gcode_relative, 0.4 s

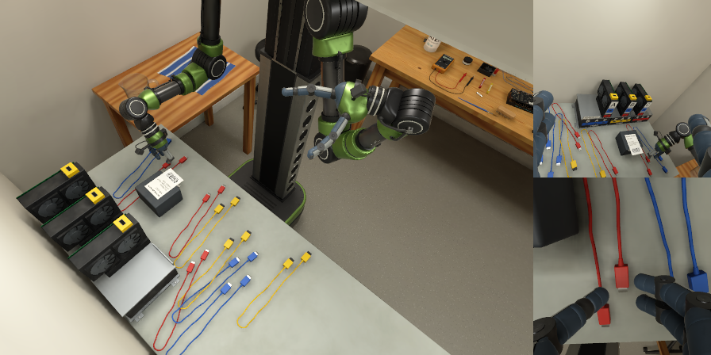R 445 -154 914, -6 -1 -100, 6 -100 0, 25, tips 0 -22 145, 12 20 146, -12 20 146. L 366 352 1433, 81 -50 -29, -40 -85 34, 126, tips 0 75 145, 12 -74 147, -12 -74 147. Base. Camera 805 583 1934, -46 -32 -83, -65 76 7

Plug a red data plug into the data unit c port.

T1 G91 G1 X1.8 Y-0.2 Z-23.2 A0.4 B0.1 C-2.1 S25.0
T2 G91 G1 X0.9 Y0.1 Z-0.2
